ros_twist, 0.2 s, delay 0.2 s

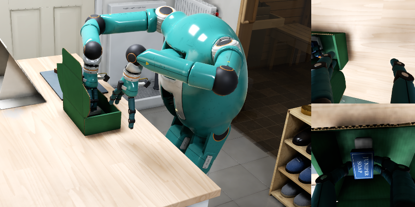R 491 -43 44, 10 1 -99, -2 100 0, 48, tips 0 -33 146, 12 32 147, -12 32 147. L 460 220 134, 10 -16 -98, 1 99 -16, 126, tips 0 75 145, 12 -74 147, -12 -74 146. Base. Camera 1115 1517 900, -47 -77 -44, -87 49 7

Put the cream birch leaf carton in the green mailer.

right_twist: {linear: {x: 0.000, y: 0.000, z: 0.000}, angular: {x: 0.00, y: 0.00, z: 0.00}}
right_gripper: {position: 0.068}
right_thumb: {thumb_x: 0.000, thumb_y: -0.007, thumb_z: 0.000}
right_index: {index_x: 0.000, index_y: 0.007, index_z: 0.000}
right_middle: {middle_x: 0.000, middle_y: 0.007, middle_z: 0.000}
left_twist: {linear: {x: 0.000, y: 0.000, z: 0.000}, angular: {x: 0.00, y: 0.00, z: 0.00}}
left_gripper: {position: 0.126}
left_thumb: {thumb_x: 0.000, thumb_y: 0.000, thumb_z: 0.000}
left_index: {index_x: 0.000, index_y: 0.000, index_z: 0.000}
left_middle: {middle_x: 0.000, middle_y: 0.000, middle_z: 0.000}
cmd_vel: {linear: {x: 0.000, y: 0.000}, angular: {z: 0.00}}
